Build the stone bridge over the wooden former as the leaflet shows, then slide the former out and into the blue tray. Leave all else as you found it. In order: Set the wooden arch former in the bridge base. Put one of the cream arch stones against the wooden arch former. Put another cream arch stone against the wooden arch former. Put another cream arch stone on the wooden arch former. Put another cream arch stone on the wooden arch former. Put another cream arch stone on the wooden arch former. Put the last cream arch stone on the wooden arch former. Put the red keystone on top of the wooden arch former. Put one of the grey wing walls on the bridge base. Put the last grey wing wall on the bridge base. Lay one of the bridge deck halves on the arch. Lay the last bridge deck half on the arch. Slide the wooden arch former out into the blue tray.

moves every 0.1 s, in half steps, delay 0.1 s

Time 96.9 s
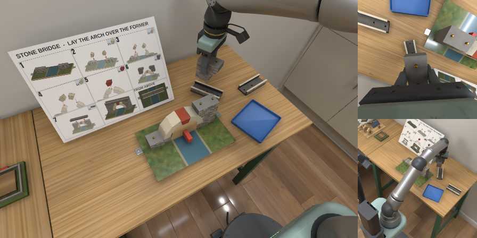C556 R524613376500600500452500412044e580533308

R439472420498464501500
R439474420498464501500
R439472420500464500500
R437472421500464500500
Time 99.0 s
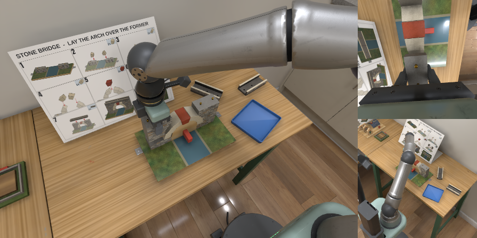C556 R486624326500600500549500413044e565533296

R500518500
R500516500
R500514500
R503510501
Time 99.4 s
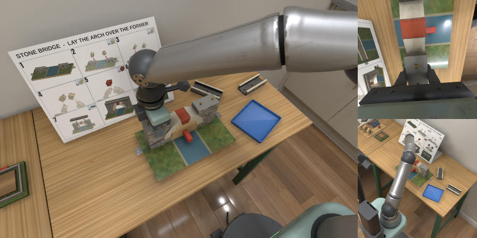C556 R485628326500600500548500413044e564534297

R503506501
R504504502
hold
R503502501
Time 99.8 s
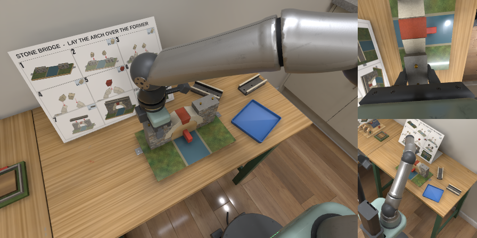C556 R486630326500600500549500413044e564534298

Re503502508
R501502502
R501502502
hold
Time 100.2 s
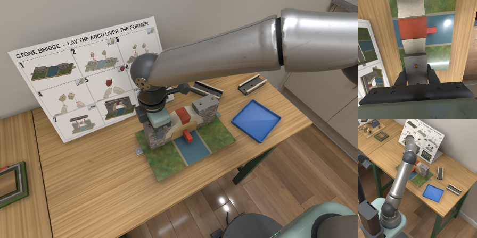C556 R486630326500600500548500413044e564534299

hold
R501502502500500500518
hold
hold
hold
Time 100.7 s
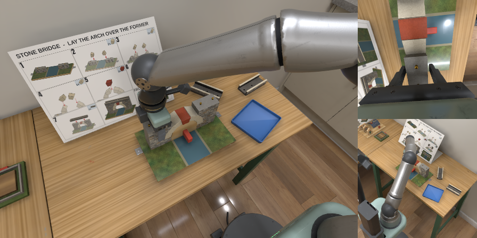C556 R486631326500600500548500412062e564535299

R499486498
R499464498
R506444501500502500504
R512428507500508500500
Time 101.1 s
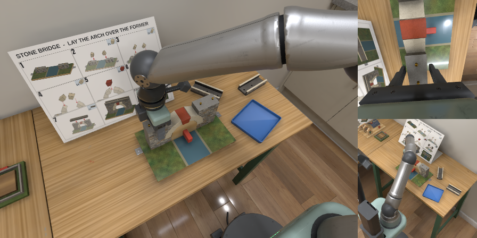C556 R486627326500600500548500413062e565534298

R530432517500516500500
R556450531500524500500
R577472545500528500500
R586490552500528500500
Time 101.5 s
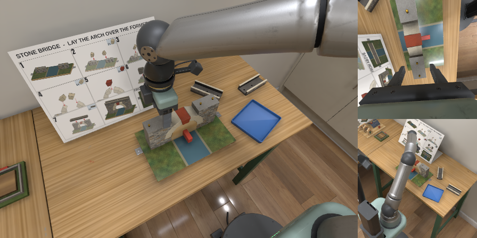C556 R493613330499600500538500408066e572527294

R585500554499528498500
R582504561499528498500
R578504569500528500500
R571506576500528500500
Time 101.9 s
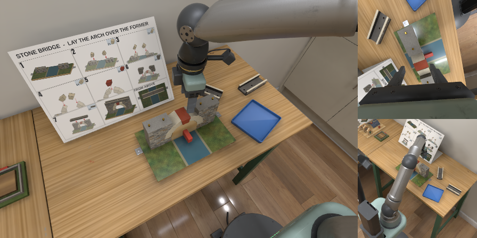C556 R511612342500600500517500401066e582523294

R562506581500528500500
R554506587500528500500
R549510590500528500500
R543520592499528498500
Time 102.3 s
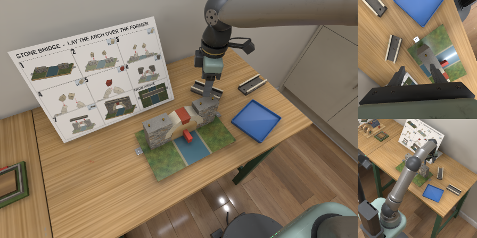C556 R527614363499600500493500400066e586527302

R537538583502528499500
R531560570502528499500
R522578552500526500500
R513588535500526500500
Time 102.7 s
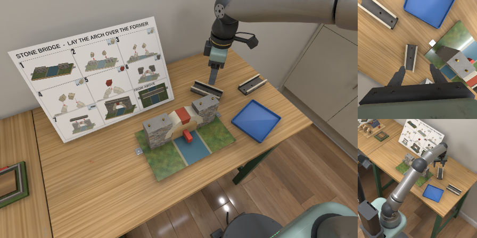C556 R534622378500600500474500403066e585533310

R506580517503526501500
R502564506503522501500
R501540502500514500500
R500516500
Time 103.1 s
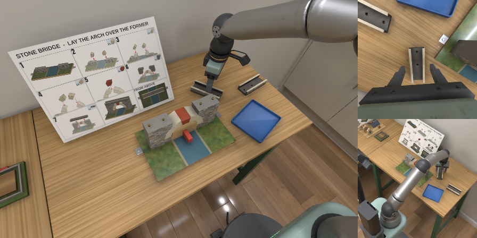C556 R536640383500600500455500411066e582541317

R500502500
hold
hold
R500518500
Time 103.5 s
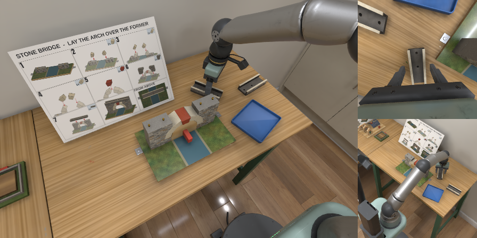C556 R536641383500600500454500411066e581541317

R500534500
R500536500
R499528498
R499520498
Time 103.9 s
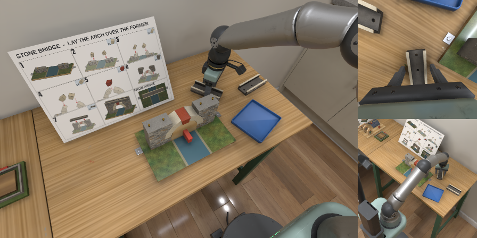C556 R536647383500600500454500411066e581543319

R500514500
R500508500
hold
hold
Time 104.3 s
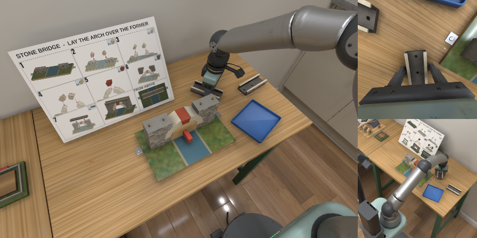C556 R536650383500600500454500411066e580545320

R500498500500500500460
R500498500500500500460
R500500500500500500460
R500500500500500500490
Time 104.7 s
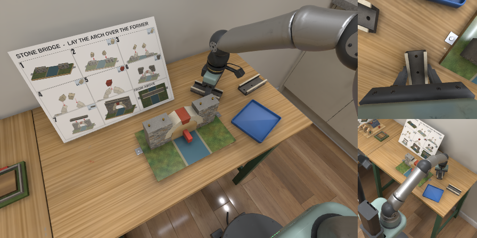C556 R536650383500600500454500411048e580545320

R500496500500500500490
R501478502500496500490
R503456501500488500500
R501434497500478500500
R498418494500468500500
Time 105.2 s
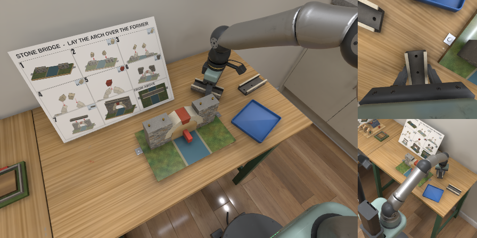C556 R536645383500600500458500409048e581543318

R495408489500464500500
R491408479500464500500
R488414467500464500500
R485424455500462500500
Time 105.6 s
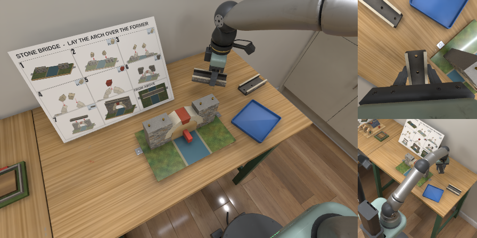C556 R535626381500600500483500401048e585535312

R480440439500462500500
R474458426500464500500
R470476417499464498500
R469490415499462498500
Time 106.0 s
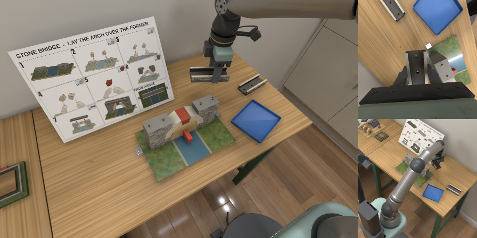C556 R531613368500600501511501401048e588527303

R472498420500462500500
R478504433498466501500
R483512451498472501500
R488520470500478500500
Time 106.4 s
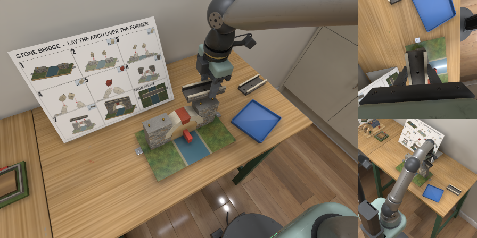C556 R524612349500600500541500409048e589521294

R493514485500488500500
R498504497
hold
hold
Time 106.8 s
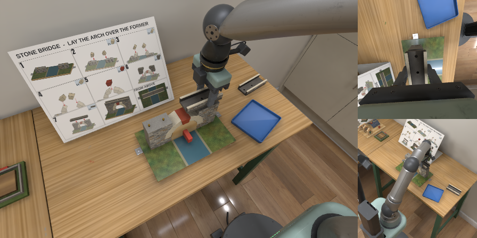C556 R523615346500600500548500412048e588521294

R500504500
R497508499
R497512499
R500514500
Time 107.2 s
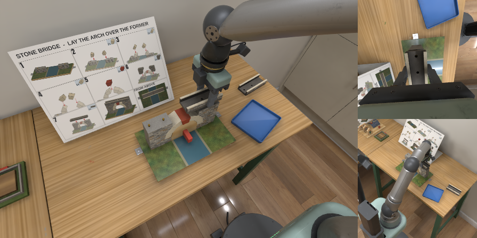C556 R523616346500600500548500412048e588521294

R500512500
R500510500
R500510500
R500508500
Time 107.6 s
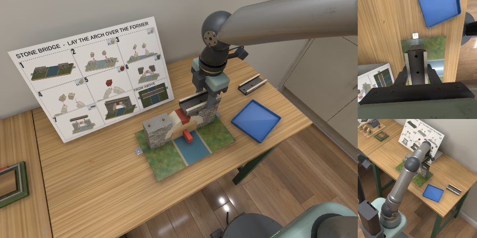C556 R523618346500600500548500412048e588522295

hold
hold
hold
R500500500500500500518
hold
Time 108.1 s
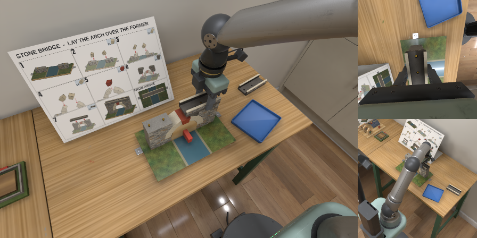C556 R523619346500600500548500412048e587522296

hold
hold
R500486500
R503464501
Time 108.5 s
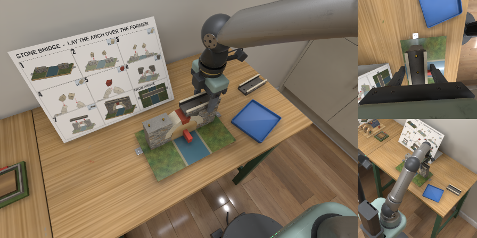C556 R523619346500600500548500412066e588522295

R514452510500498500500
R535458528
R556476547500496500500
R572496560500496500500
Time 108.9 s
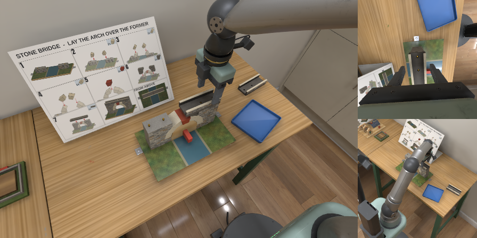C556 R526611349500600500549500413066e590520293

R579514568500496500500
R582524568500496500500e532514532
R581528567500496500500e534518535
R581532567500496500500
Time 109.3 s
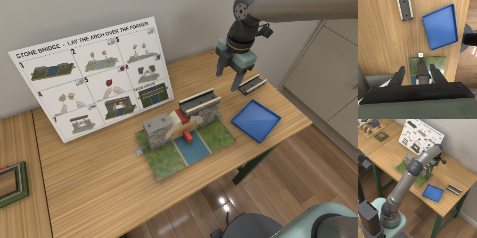C556 R545613365500600500552500415066e599523300

R581534567502496499500
R581536567502496499500
R577540564500496500500
R575544564500496500500
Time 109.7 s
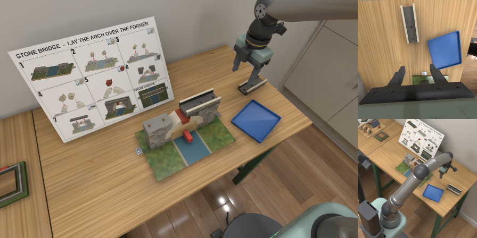C556 R561620378500600500554500416066e604527306

R570554557500496500500
R560566549502496499500
R546566537502496499500
R525558520
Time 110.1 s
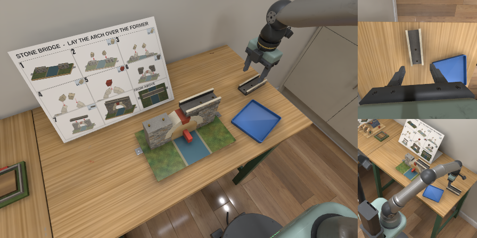C556 R577634392500600500558500418066e610537318

R510540508
R501518502500498500500
hold
hold
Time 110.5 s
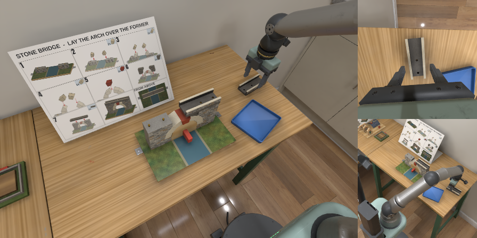C556 R580641394500600500559500419066e610539320

R500518500
R500534500
R498536501
R498528501
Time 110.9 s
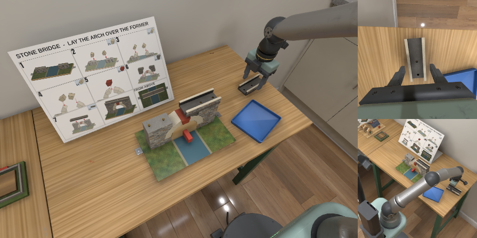C556 R580645394500600500559500419066e610541322

R500522500
R500514500
R500506500
hold
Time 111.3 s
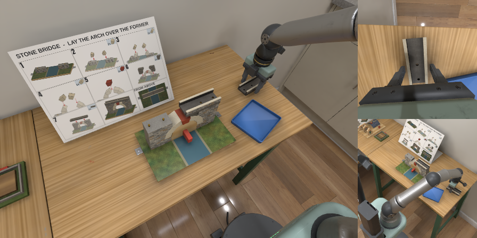C556 R579650394500600500559500419066e610543324

hold
R500500500500500500460
R500500500500500500460
R500500500500500500460
hold
R500500500500500500460
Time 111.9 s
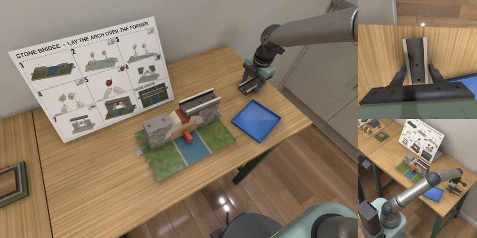C556 R579650394500600500559500419048e610543324

R500500500500500500490
R500486500500500500490
R502464499500500500490
R498436497500502500500
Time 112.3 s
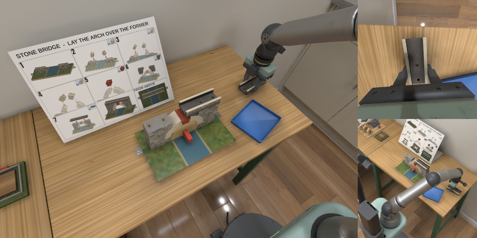C556 R580646394500600500559500419048e610541322

R491414494
R482400488500502500500
R471398478500502500500
R455408467500504500500
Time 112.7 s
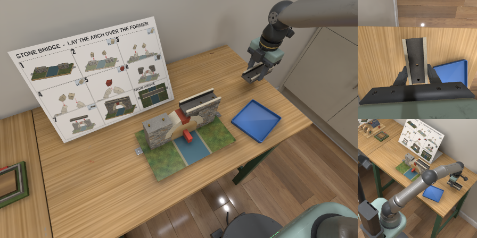C556 R577629392500600500557500418048e610535316

R440422458
R429440449500502500500
R423456443
R416470440500502500500
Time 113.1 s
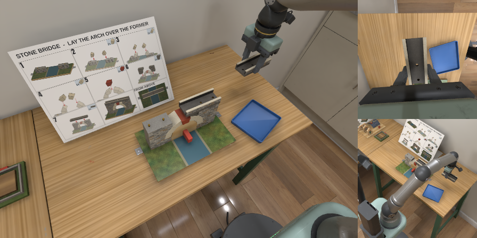C556 R563613382500600501556501417048e605527307

R412480438
R411486436498504501500
R413488435
R412490438500502500500
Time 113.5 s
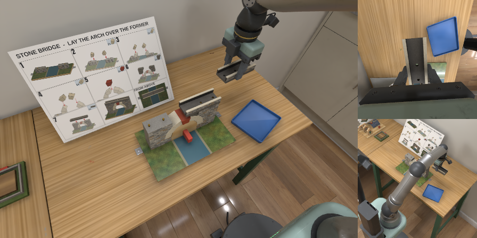C556 R541608366500600500553500416048e596523299

R411490436500502500500
R411490436500502500500
R411488436500502500500
R411488436500502500500
